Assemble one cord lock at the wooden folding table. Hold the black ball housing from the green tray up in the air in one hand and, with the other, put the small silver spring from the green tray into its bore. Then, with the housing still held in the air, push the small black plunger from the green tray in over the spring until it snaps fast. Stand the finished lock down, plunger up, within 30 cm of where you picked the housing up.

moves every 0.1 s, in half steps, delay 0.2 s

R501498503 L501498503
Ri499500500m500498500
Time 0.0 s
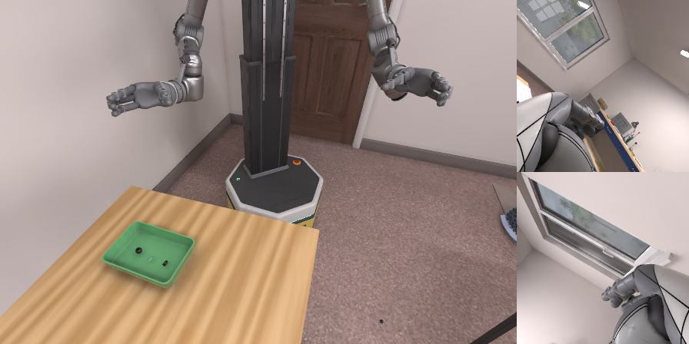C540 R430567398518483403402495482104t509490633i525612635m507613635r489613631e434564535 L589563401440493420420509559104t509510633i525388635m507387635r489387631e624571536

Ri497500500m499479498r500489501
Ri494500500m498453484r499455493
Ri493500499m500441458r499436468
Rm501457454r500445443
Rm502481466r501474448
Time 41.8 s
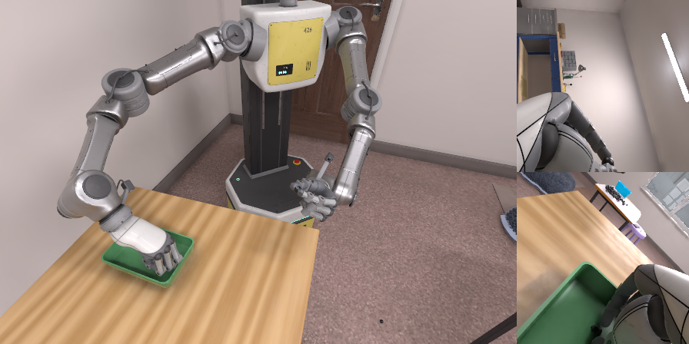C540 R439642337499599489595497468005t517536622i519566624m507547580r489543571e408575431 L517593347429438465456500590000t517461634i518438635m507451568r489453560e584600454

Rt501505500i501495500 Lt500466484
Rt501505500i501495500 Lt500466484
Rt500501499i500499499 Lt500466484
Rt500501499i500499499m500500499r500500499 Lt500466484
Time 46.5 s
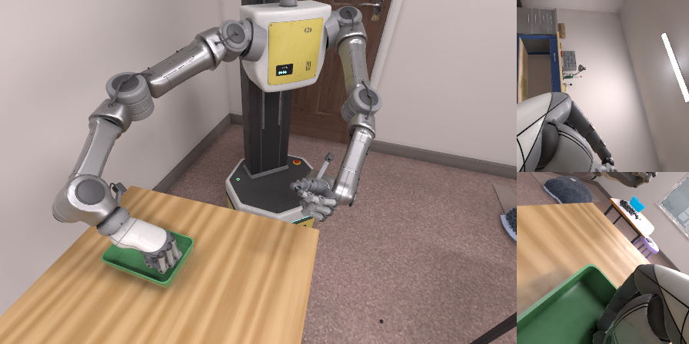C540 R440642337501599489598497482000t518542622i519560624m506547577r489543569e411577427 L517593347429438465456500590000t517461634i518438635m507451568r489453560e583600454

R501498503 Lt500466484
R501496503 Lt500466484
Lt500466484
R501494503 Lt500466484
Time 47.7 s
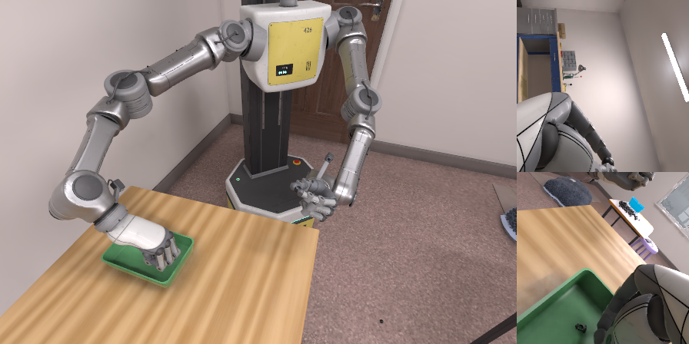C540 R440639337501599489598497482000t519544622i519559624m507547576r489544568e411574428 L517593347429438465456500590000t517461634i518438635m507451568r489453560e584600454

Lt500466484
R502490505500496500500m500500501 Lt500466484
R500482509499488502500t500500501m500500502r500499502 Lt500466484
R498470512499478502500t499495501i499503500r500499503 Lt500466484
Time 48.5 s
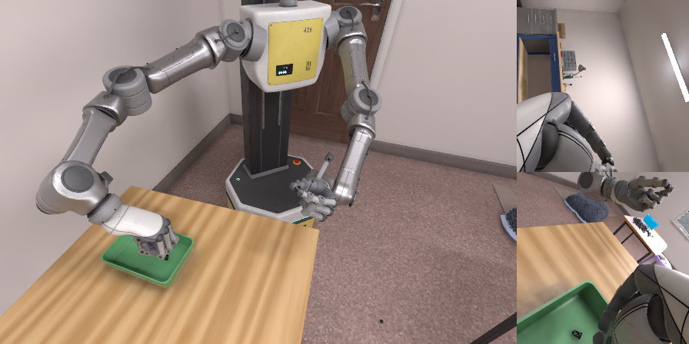C540 R439631340501599489600499500000t518540622i519561624m507547578r489543571e412572426 L517593347429438465456500590000t517461634i518438635m507451568r489453560e584600454

Lt500466484
R502496505 Lt500466484
Lt500466484
Lt500466484
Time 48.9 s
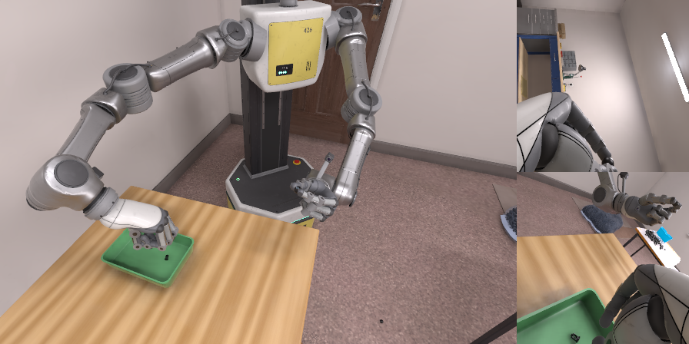C540 R439628341501599489600500510004t517536622i518565624m507547580r489544571e413569424 L517593347429438465456500590000t517461634i518438635m507451568r489453560e584600454

Rt500498501i500503502 Lt500466484
Rt498490507i498514509 Lt500466484
Rt495474512i497530512 Lt500466484
Rt493463510i498538508 Lt500466484
Rt494464503i500531501 Lt500466484
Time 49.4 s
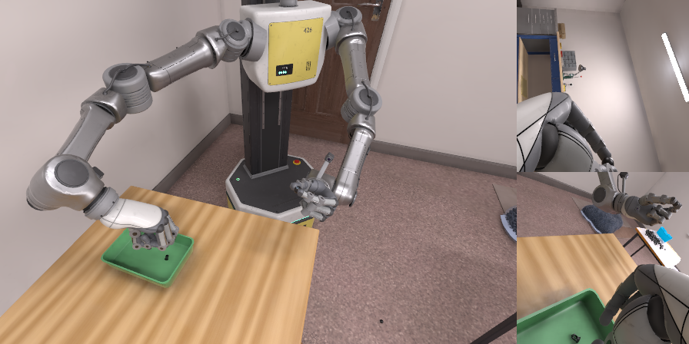C540 R439628341501599489600500510014t516531627i517574630m507547580r489544571e413569424 L517593347429438465456500590000t517461634i518438635m507451568r489453560e584600454

Ri501517498 Lt500466484
Ri501507499 Lt500466484
Lt500466484
Lt500466484
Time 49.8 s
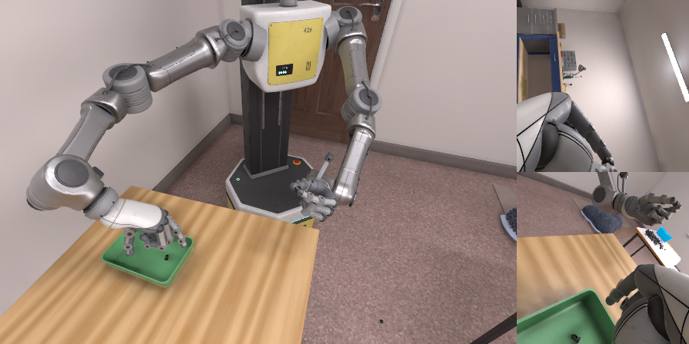C540 R439628341501599489600500510070t509492633i516611634m507547580r489544571e413569424 L517593347429438465456500590000t517461634i518438635m507451568r489453560e584600454

Rt500501501i500497501 Lt500466484
Rt501507501i500492501 Lt500466484
Rt502511501i500489501 Lt500466484
Rt502512500i500488500 Lt500466484
Rt502510500i500490500 Lt500466484
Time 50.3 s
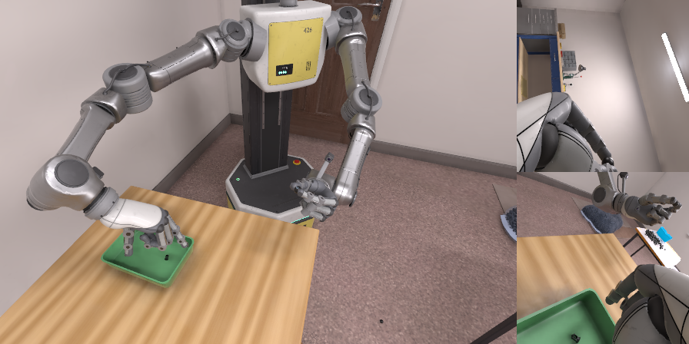C540 R439628341501599489600500510070t509492633i517609635m507547580r489544571e413569424 L517593347429438465456500590000t517461634i518438635m507451568r489453560e584600454

Rt502510500i500490500 Lt500466484
Rt502510500i500490500 Lt500466484
Rt502511500i500489500 Lt500466484
Rt502511500i500489500 Lt500466484
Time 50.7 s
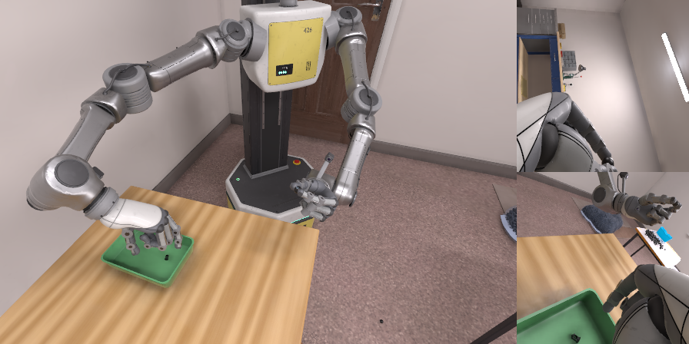C540 R439628341501599489600500510048t511506634i517595635m507547580r489544571e413569424 L517593347429438465456500590000t517461634i518438635m507451568r489453560e584600454

Rt502510500i500489500 Lt500466484
Rt501508500i499489500 Lt500466484
Rt501507500i499489500 Lt500466484
Rt501507500i500489500 Lt500466484
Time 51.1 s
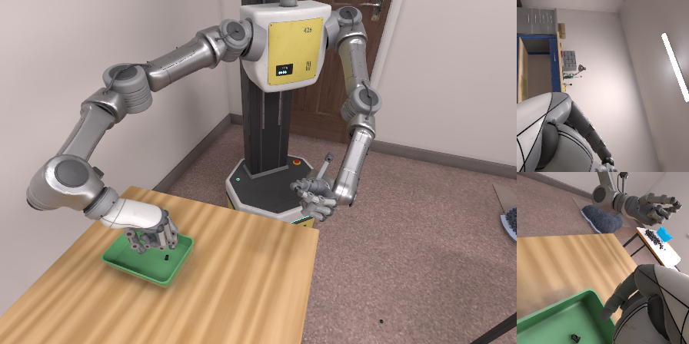C540 R439628341501599489600500510026t514521634i517579636m507547580r489544571e413569424 L517593347429438465456500590000t517461634i518438635m507451568r489453560e584600454

Rt501508501i500494500 Lt500466484
Rt500503500 Lt500466484
Rt501509498i502488497m500501499r500500499 Lt500466484
Rt500501500i500499500m500501500r500500501 Lt500466484
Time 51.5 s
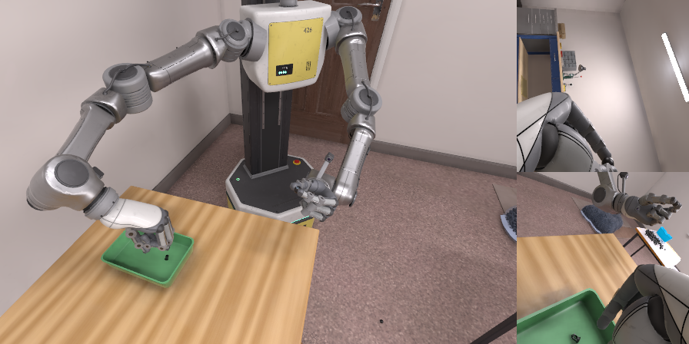C540 R439628341501599489600500510013t515528634i516569636m507546580r489544571e413569424 L517593347429438465456500590000t517461634i518438635m507451568r489453560e584600454

Rt501503500r500500501 Lt500466484
Rt500507498i501495498m500500499r500500499 Lt500466484
R501498503t502520494i503482493m500500496r500500497 Lt499466484
R501500503t500500501i500503501m500499500r500500499 Lt499466484
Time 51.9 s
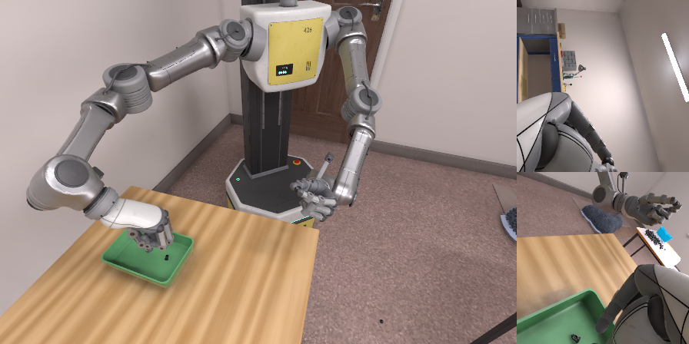C540 R439628341501599489600500510008t516532634i517565635m507547580r489544572e413569424 L517593347429438465456500590000t517461634i518438635m507451568r489453560e584600454

R501504503i498510503m500500502r500500501 Lt499466484
R503508504m500500502 Lt499466484
R503508504m500500501 Lt499466484
R501508503500498500500 Lt499466484
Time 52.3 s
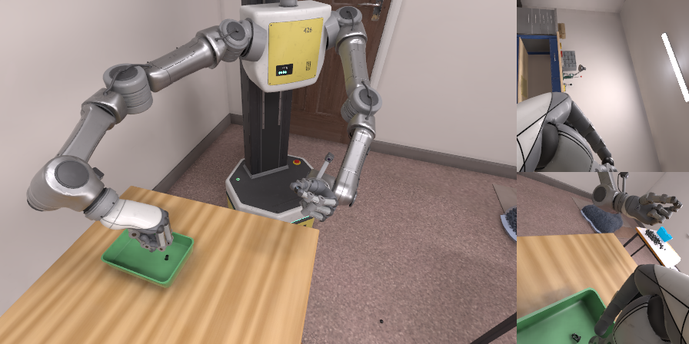C540 R439629341501599489600500510001t516538634i517563635m507547579r489544570e414570424 L517593347429438465456500590000t517461634i518438635m507451568r489453560e584600454

R501508503 Lt499466484
R501508503 Lt499466484
R500506504 Lt499466484
R502504505 Lt499466484
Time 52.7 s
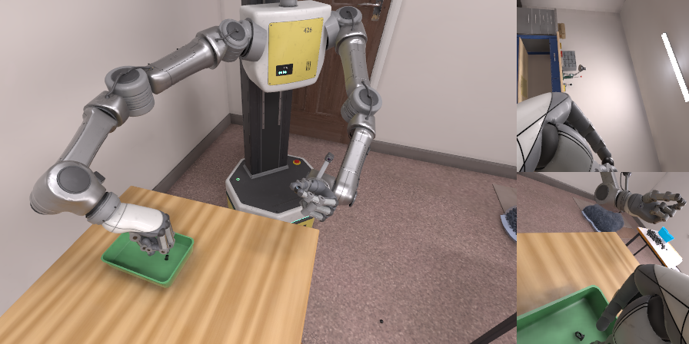C540 R439631341501599490599500511006t516534635i517567635m507547580r489544571e414571424 L517593347429438465456500590000t517461634i518438635m507451568r489453560e584600454

R503502504 Lt499466484
Lt499466484
Lt499466484
Lt499466484
